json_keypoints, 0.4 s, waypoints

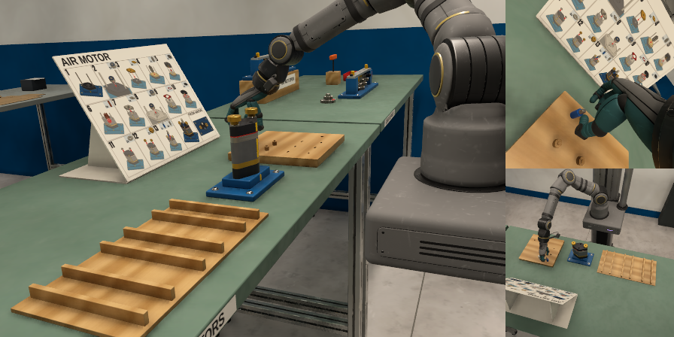R 547 -224 54, 0 0 -100, 100 1 0, 17, tips 14 18 91, 14 59 91, 6 37 62. Base. Camera 50 783 306, 41 -86 -29, -91 -42 -5
{"arm": {"points": [547.1, -224.1, 173.9, 528.6, -224.6, 53.9, 565.6, -224.3, 53.9], "thumb": [13.6, 18.3, 90.8], "index": [14.0, 59.2, 91.4], "middle": [5.6, 36.6, 61.7]}, "base": [0.0, 0.0, 0.000]}

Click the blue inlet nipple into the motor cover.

{"arm": {"points": [547.2, -225.4, 153.0, 532.2, -224.8, 33.0, 562.5, -224.6, 33.0], "thumb": [13.9, 20.9, 90.6], "index": [14.1, 57.8, 92.4], "middle": [5.6, 36.6, 62.7]}}
